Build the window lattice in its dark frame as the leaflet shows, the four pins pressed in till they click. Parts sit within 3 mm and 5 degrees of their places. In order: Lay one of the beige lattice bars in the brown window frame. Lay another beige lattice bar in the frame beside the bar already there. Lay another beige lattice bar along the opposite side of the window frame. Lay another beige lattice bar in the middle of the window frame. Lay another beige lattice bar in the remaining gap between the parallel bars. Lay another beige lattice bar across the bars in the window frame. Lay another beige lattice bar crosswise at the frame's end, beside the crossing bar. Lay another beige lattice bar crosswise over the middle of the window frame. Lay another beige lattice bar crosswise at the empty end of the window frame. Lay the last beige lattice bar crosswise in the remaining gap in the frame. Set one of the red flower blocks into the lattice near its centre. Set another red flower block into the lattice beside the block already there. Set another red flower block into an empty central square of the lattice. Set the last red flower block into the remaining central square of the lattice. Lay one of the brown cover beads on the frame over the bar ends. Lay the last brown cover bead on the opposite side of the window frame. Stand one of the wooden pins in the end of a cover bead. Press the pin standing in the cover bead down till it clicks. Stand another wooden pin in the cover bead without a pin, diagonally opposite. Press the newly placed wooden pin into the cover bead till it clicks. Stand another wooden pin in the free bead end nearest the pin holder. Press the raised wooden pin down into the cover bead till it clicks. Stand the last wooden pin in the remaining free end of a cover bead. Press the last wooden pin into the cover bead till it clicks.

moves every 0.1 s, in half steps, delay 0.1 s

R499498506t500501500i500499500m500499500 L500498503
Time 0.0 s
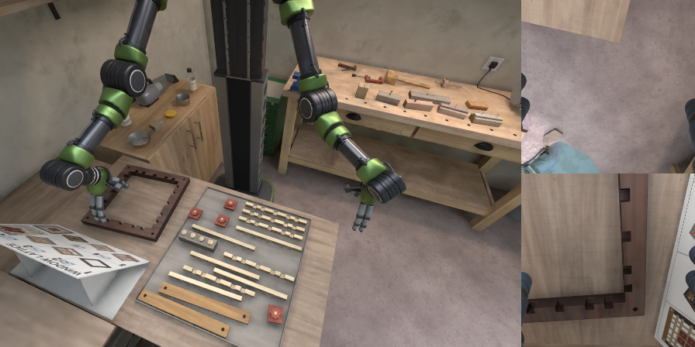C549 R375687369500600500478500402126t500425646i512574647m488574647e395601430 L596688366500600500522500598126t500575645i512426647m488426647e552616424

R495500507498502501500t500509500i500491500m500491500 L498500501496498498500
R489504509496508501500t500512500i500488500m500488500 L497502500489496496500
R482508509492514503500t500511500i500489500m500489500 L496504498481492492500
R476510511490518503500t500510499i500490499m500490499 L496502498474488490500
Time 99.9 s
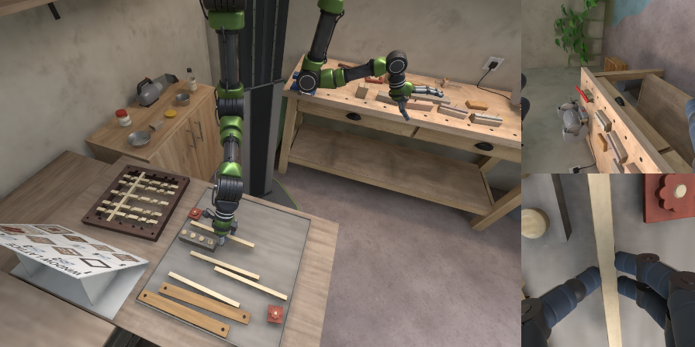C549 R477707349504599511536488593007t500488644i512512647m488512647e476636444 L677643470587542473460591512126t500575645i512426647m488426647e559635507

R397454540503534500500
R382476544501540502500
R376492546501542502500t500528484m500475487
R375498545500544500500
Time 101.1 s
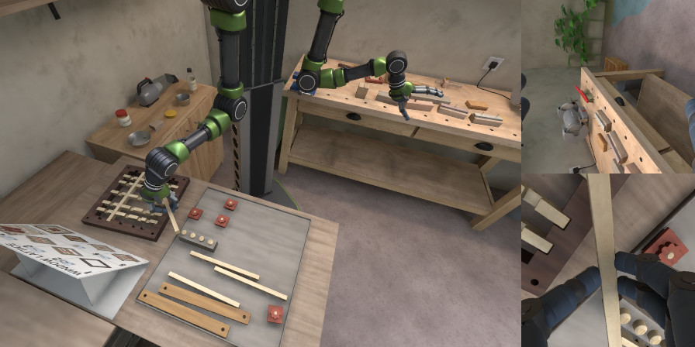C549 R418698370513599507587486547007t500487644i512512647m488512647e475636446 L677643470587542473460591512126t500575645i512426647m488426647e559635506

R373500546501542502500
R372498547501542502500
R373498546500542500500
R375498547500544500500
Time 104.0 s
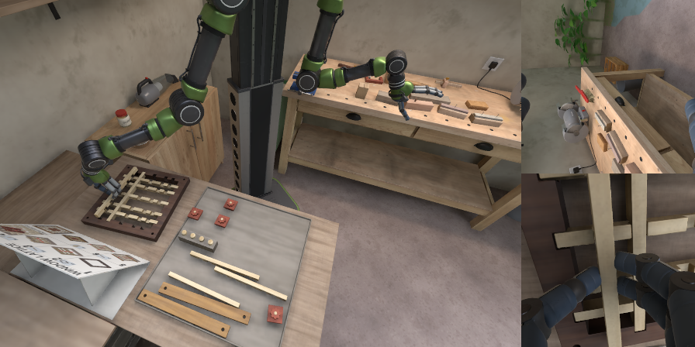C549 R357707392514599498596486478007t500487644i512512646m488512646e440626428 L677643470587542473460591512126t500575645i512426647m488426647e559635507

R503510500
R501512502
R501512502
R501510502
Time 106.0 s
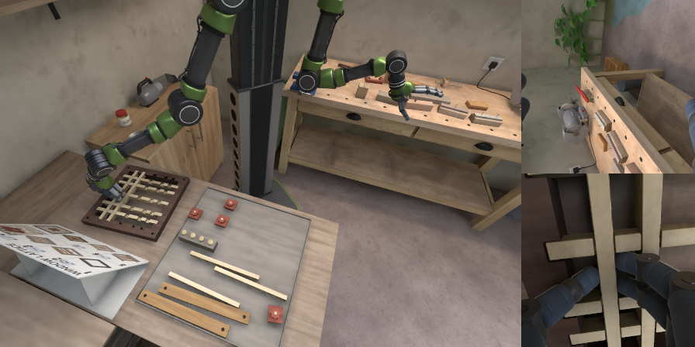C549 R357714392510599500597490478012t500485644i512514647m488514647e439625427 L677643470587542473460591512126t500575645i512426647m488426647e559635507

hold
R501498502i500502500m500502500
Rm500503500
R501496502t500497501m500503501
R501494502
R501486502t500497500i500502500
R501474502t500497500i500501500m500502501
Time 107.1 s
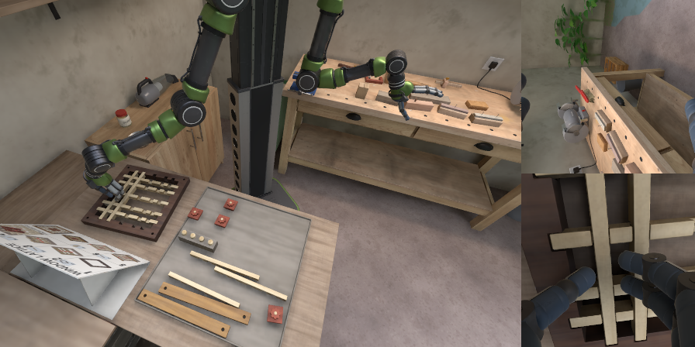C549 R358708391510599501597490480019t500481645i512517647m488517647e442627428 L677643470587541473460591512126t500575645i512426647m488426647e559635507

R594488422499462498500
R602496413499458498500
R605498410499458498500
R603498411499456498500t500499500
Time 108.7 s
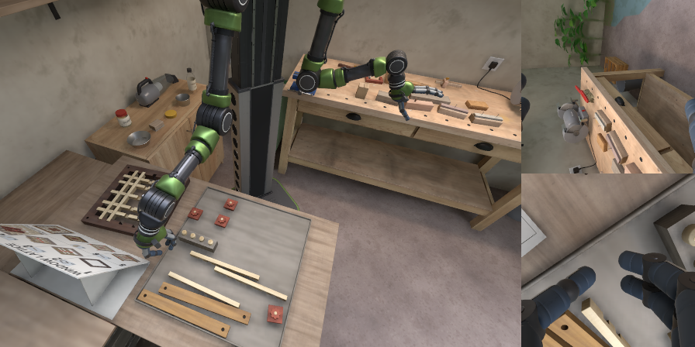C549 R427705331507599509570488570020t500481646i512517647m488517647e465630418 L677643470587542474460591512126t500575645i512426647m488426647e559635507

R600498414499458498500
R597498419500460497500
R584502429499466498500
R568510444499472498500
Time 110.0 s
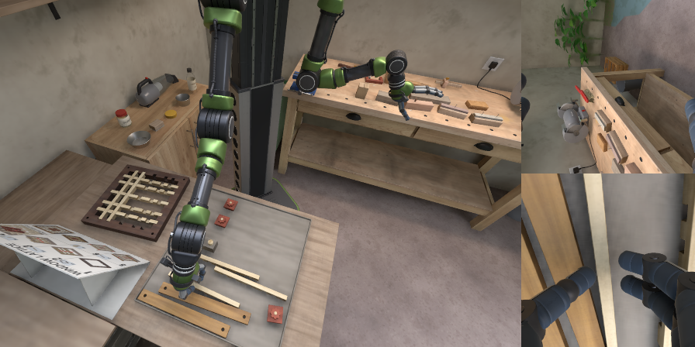C549 R455708307505599512536488592020t500481646i512517647m488517647e469621398 L677643470587542473460591512126t500575645i512426647m488426647e559635507

R499512506
R499520506
R500522503
R500522503
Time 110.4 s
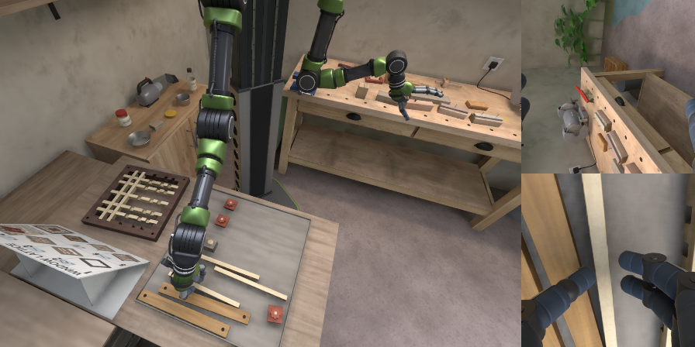C549 R455711308505599512537487592020t500481646i512517647m488517647e469621397 L677643470587542473460591512126t500575645i512426647m488426647e559635507

R501518502
R501512502
R501506502
R500504503
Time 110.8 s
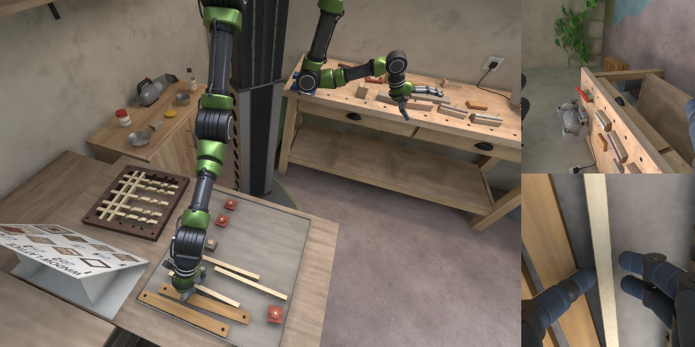C549 R455714307505599512536488592019t500481645i512517647m488517647e469619395 L677643470587542473460591512126t500575645i512426647m488426647e559635507

hold
hold
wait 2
Rt500503501i500496500m500495500
Rt500504500i500495500m500494500
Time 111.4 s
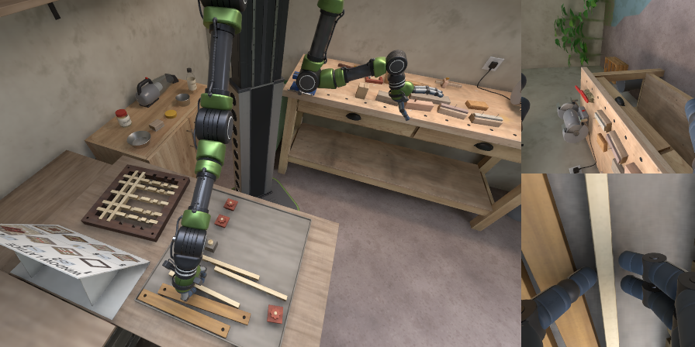C549 R455715307505599512537488592019t500482645i512517647m488517647e469619394 L677643470587542473460591512126t500575645i512426647m488426647e559635507

Rt500505500i500495500
Rt500506500i500495500m500494500
Rt500505498i500496498m500495498
Rt500517492i500487494m500486494
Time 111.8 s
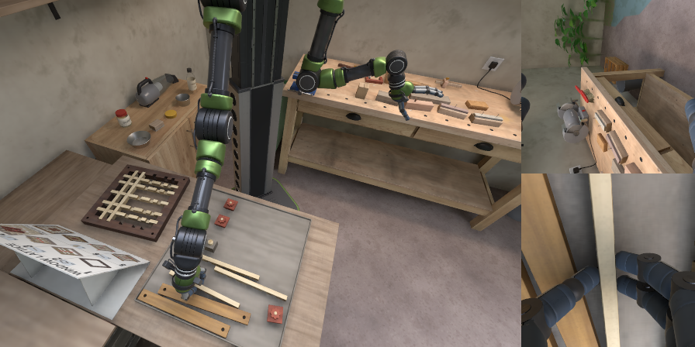C549 R455715307505599512537488592011t500485646i512514647m488513648e469619394 L677643470587542473460591512126t500575645i512426647m488426647e559635507

Rt500527484i500478489m500478488
Rt500530481i500476488m500476487
Rt500529482i500476488m500475487
Rt500528483i500475488
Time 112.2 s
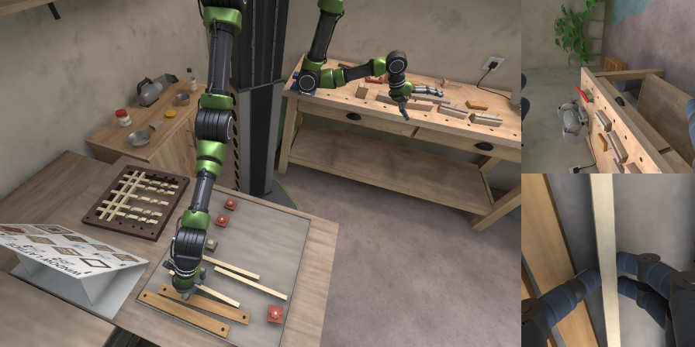C549 R455715307505599512537487592008t500488644i512513646m488512647e469619394 L677643470587542473460591512126t500575645i512426647m488426647e559635507

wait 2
R500484503
R498468504500502500500
R495448509500504500500
R486434521500508500500
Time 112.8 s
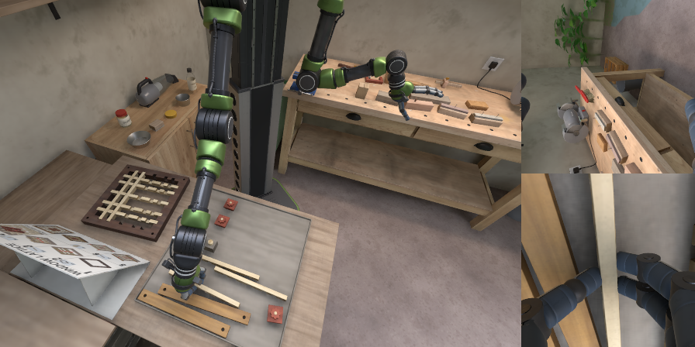C549 R455713307505599512537488592008t500488644i512513646m488512647e469620396 L677643470587542474460591512126t500575645i512426647m488426647e559635507

R466432547500518500500
R447440572500530500500
R430462593502540499500
R423480603502544499500
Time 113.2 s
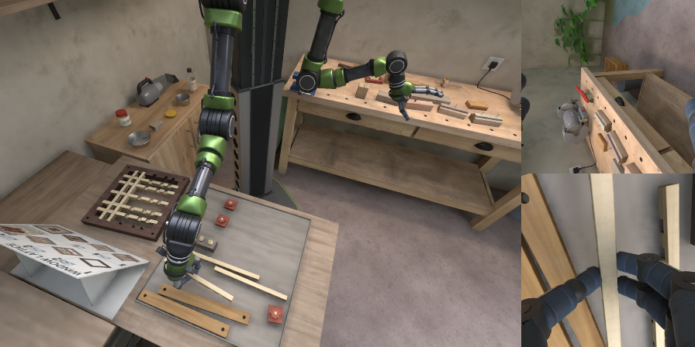C549 R450702314506599511545488588007t500488644i512513646m488512647e469626407 L677643470587542474460591512126t500575645i512426647m488426647e559635507

R420494606502546499500
R419498607502546499500
R420500606503546500500
R420500606503544500500t500527484i500475487m500474486
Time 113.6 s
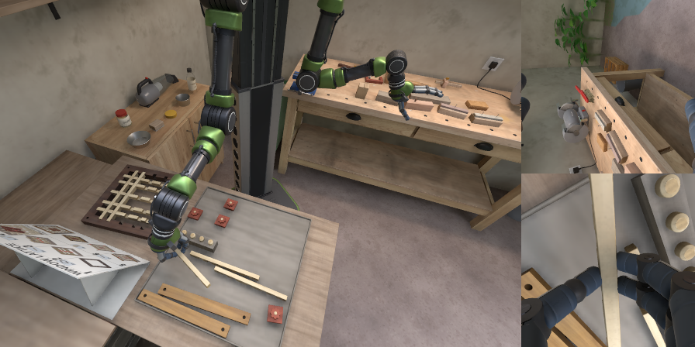C549 R436700331509599509567487573007t500488644i512513646m488512647e468631421 L677643470587542473460591512126t500575645i512426647m488426647e559635507

R420498606503544500500
R420498606500544500500
R419498607500546500500
R420500606500546500500
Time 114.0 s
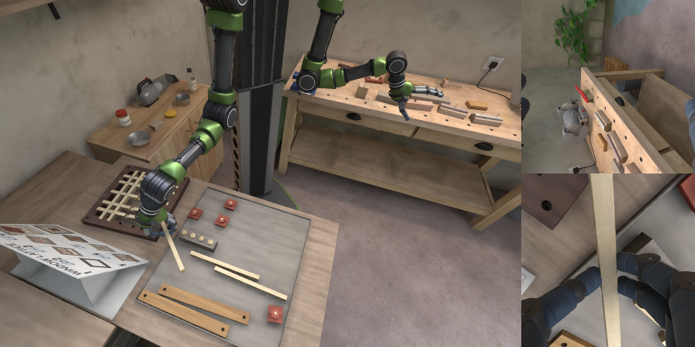C549 R422700349512599507584486552007t500488644i512513646m488512647e468634432 L677643470587542473460591512126t500575645i512426647m488426647e559635507

R420500606503546500500
R420500606503544500500
R420500606503544500500
R420498606502544499500
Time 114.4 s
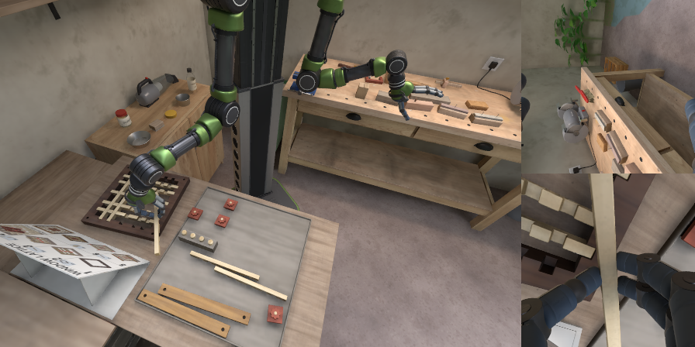C549 R408700367514599503595486527007t500488644i512513646m488512647e469635438 L677643470587542473460591512126t500575645i512426647m488426647e559635507

R419498604502544499500
R419500604500544500500
R424506600501544502500
R430512593503540500500
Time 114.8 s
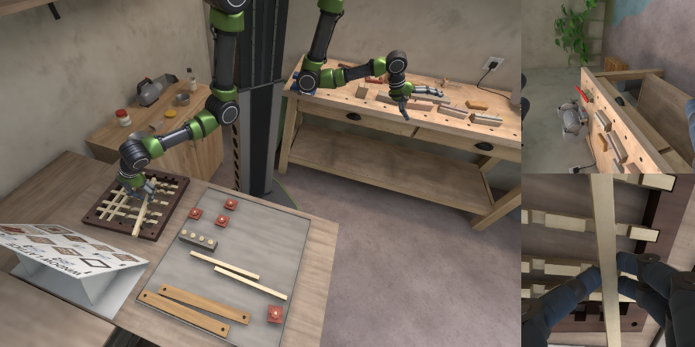C549 R394700385516599499599484501007t500488644i512513646m488512647e468635441 L677643470587542473460591512126t500575645i512426647m488426647e559635506

R445524573503532500500
R461532554501522502500
R477534533501512502500
R488526517501506502500t500527485
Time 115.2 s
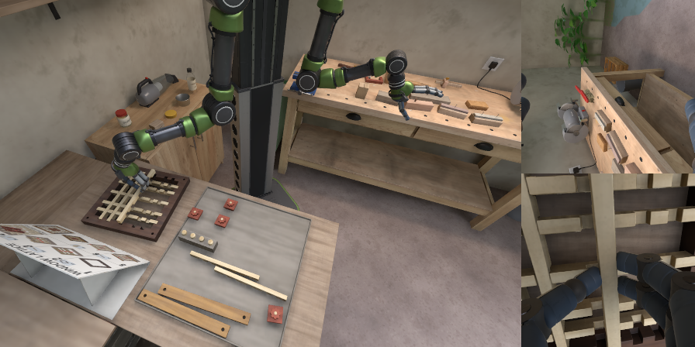C549 R383704398515599497597484480007t500488644i512513646m488512647e465635441 L677643470587542473460591512126t500575645i512426647m488426647e559635506

hold
hold
hold
hold
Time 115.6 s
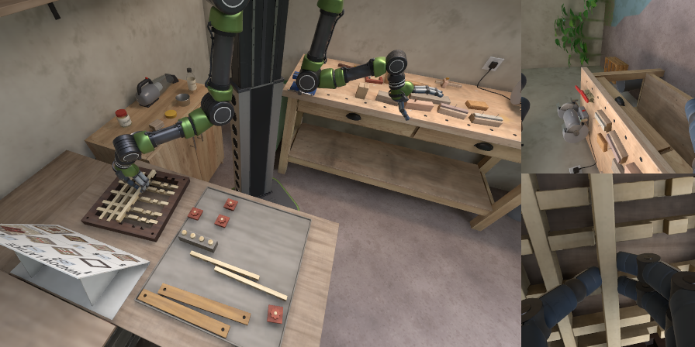C549 R382707400515599497596485477008t500488644i512513646m488512647e464635441 L677643470587542473460591512126t500575645i512426647m488426647e559635506

R502500499501498507500
R503498498503496513500
R503498498503496513500
hold
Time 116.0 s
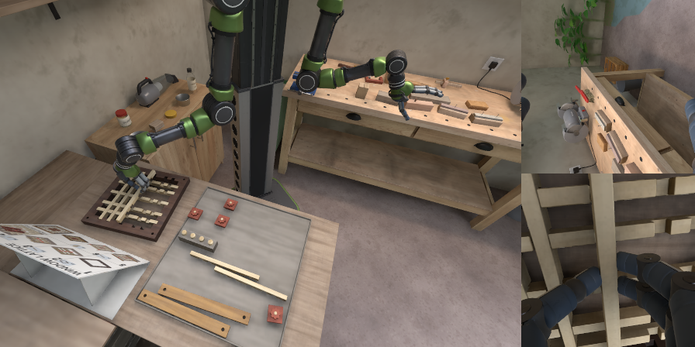C549 R382707400510599498597490479008t500488644i512513646m488512647e465635441 L677643470587542473460591512126t500575645i512426647m488426647e559635507

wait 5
R500500503
hold
hold
Rt500526486i500474487m500473485
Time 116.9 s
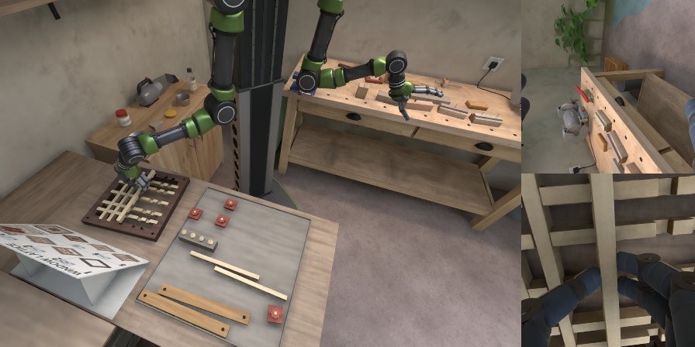C549 R382707400508600499597492479008t500488644i512513646m488512647e467635442 L677643470587542473460591512126t500575645i512426647m488426647e559635507

hold
hold
R501500502
R501502502
R501506502
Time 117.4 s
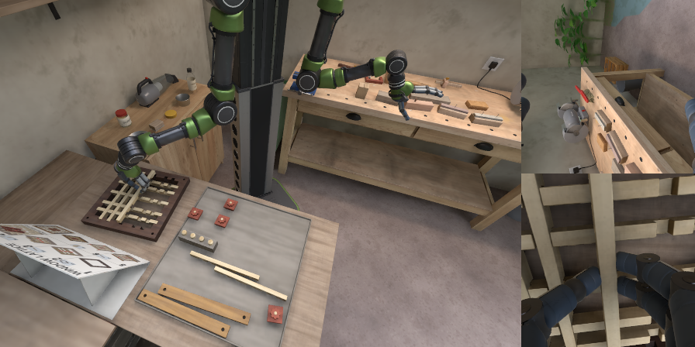C549 R382707400508600499597492479008t500487644i512512646m488512646e467635442 L677643470587542473460591512126t500575645i512426647m488426647e559635507

R500508500
R498510501
R498510501
R500512503
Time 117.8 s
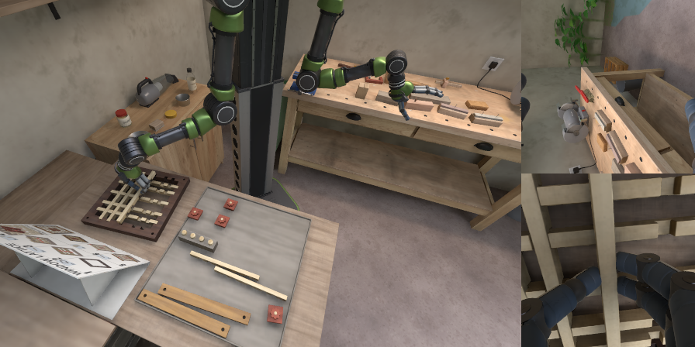C549 R382709400508600499597492479008t500487644i512512646m488512646e466635441 L677643470587542473460591512126t500575645i512426647m488426647e559635506

R501510502
R501512502
R501514502
R500512503
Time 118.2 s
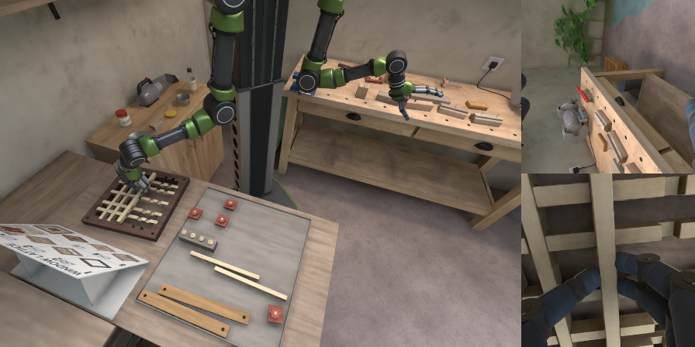C549 R382711400508600499597492479008t500487644i512512646m488511646e466635441 L677643470587542473460591512126t500575645i512426647m488426647e559635507

R500512503
R500512503
R501512502
R501514502
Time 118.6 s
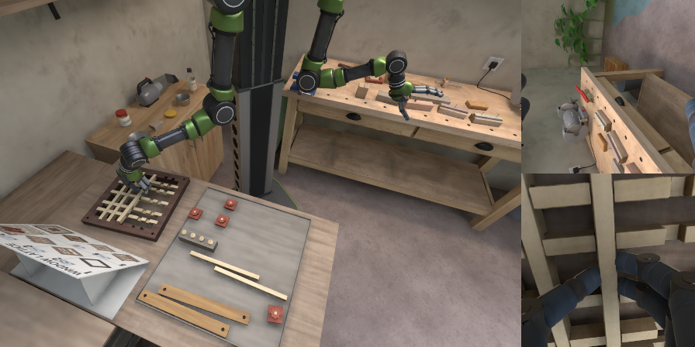C549 R382712400508600498598492479007t500487644i512512646m488511646e466635441 L677643470587542473460591512126t500575645i512426647m488426647e559635507

hold
R498500501
hold
hold
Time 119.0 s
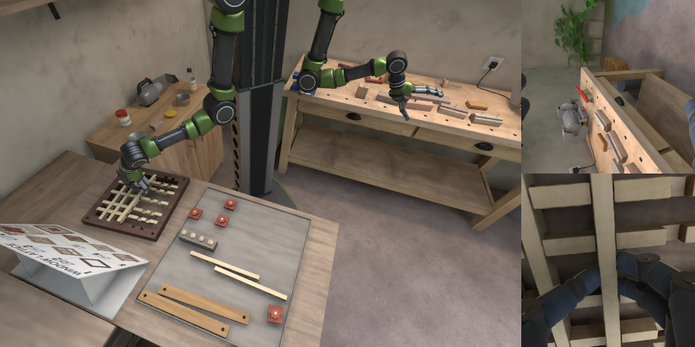C549 R382712400508600498598492479007t500487644i512512646m488511646e465635441 L677643470587542473460591512126t500575645i512426647m488426647e559635507

hold
hold
hold
R501504502
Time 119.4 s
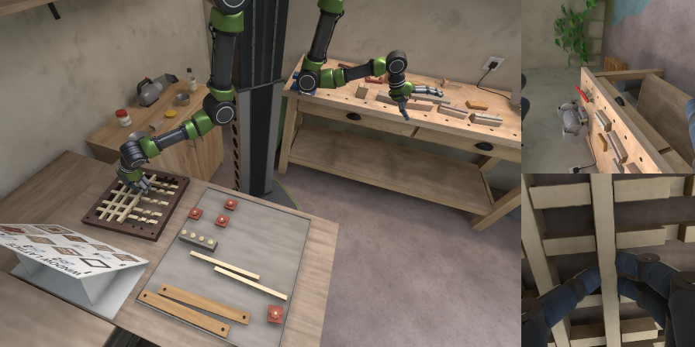C549 R382712400508600498597492479007t500487644i512512646m488511646e466635441 L677643470587542473460591512126t500575645i512426647m488426647e559635507

R501506502
R501510502
R501514502
R500500500
hold
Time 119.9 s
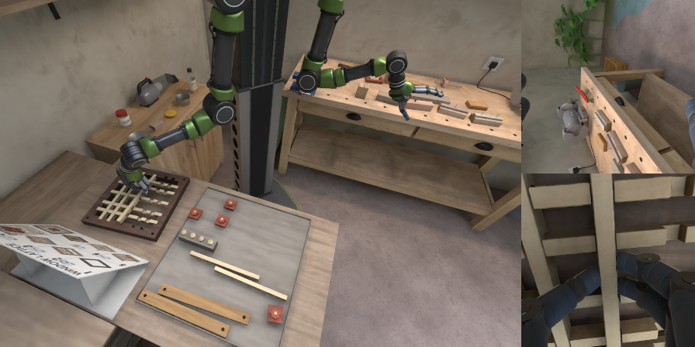C549 R382712400508600498598492479007t500487644i512512646m488511646e465635441 L677643470587542473460591512126t500575645i512426647m488426647e559635507

hold
hold
hold
Ri500474486m500474486
hold
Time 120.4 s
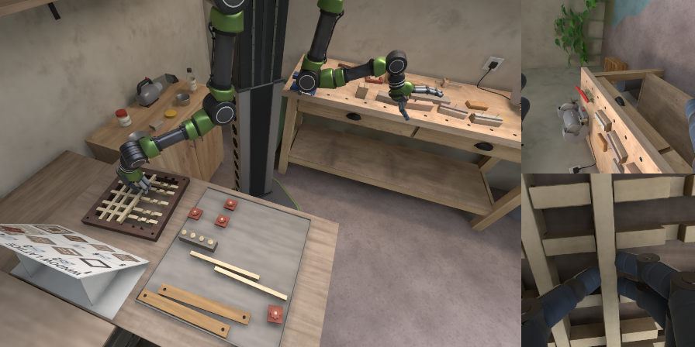C549 R382712400508600498597492479008t500487644i512512646m488511646e466635441 L677643470587542473460591512126t500575645i512426647m488426647e559635507

R501502502
R501504502
R501506502
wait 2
R501504502
R500502500
hold
R503500500
R498498501
R498500501
hold
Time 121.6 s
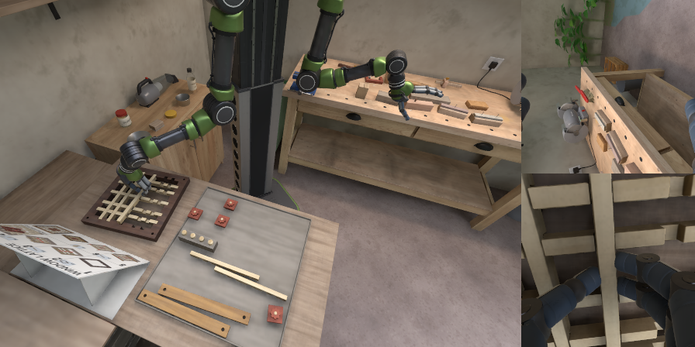C549 R382712400508600498597492479008t500487644i512512646m488511646e466635441 L677643470587542473460591512126t500575645i512426647m488426647e559635507

R501498504
R500500503
R500502503
R500504503
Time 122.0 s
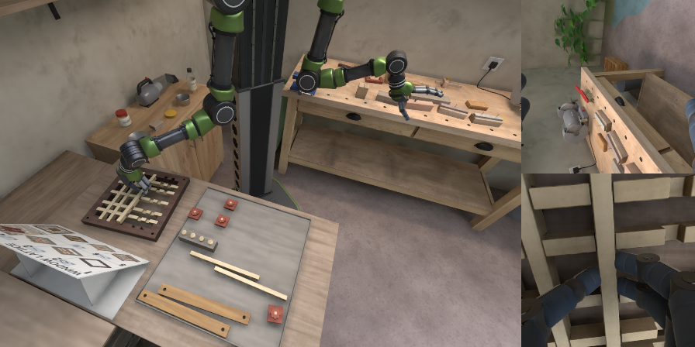C549 R382712400508600498597492479008t500487644i512512646m488511646e466635441 L677643470587542473460591512126t500575645i512426647m488426647e559635507

R500506503
hold
hold
R501504504
R504502505
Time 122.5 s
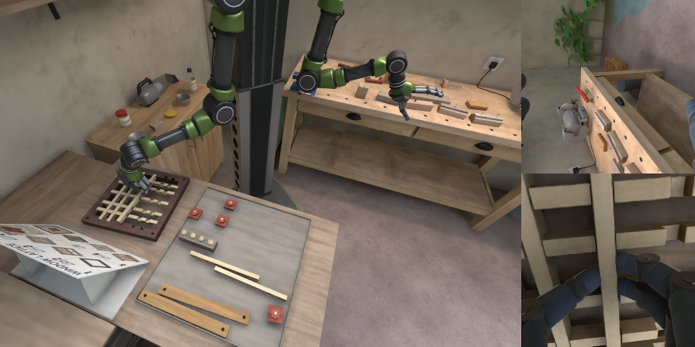C549 R382712400508600498598492479007t500487644i512512646m488511646e466635441 L677643470587542473460591512126t500575645i512426647m488426647e559635506

R502502503
R504502502
R503500500
R504500502
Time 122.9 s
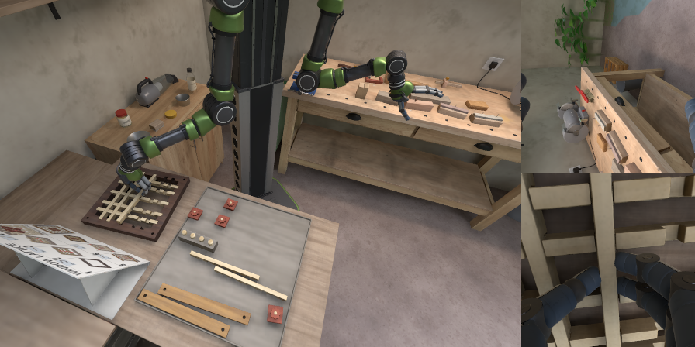C549 R382712400508600498597492479008t500487644i512512646m488511646e466635441 L677643470587542473460591512126t500575645i512426647m488426647e559635507

R503498500t500526486i500473485
R502498499
R500500500
R500502503
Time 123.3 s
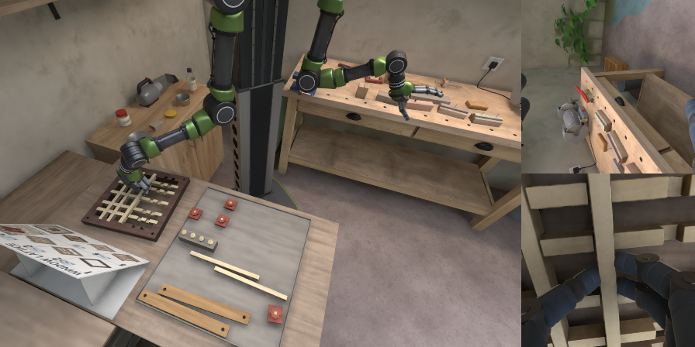C549 R382712400508600499597492479008t500487644i512512646m488511646e466635441 L677643470587542473460591512126t500575645i512426647m488426647e559635506

R500506503
R500508503
R500508503
R500508503
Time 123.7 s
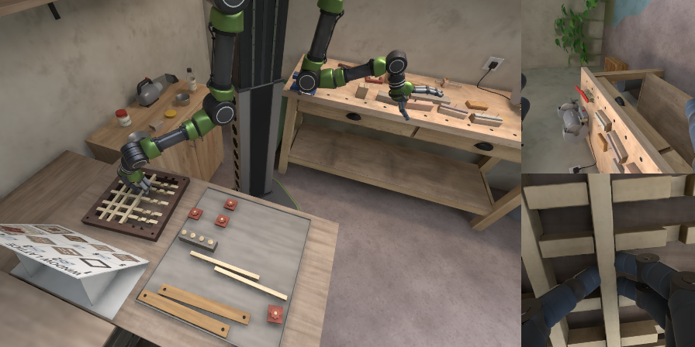C549 R382714400508600499597492479008t500487644i512512646m488511646e466635441 L677643470587542473460591512126t500575645i512426647m488426647e559635507

R500508503502500499500
R501508502
R501510502503500500500
R501510502503500500500
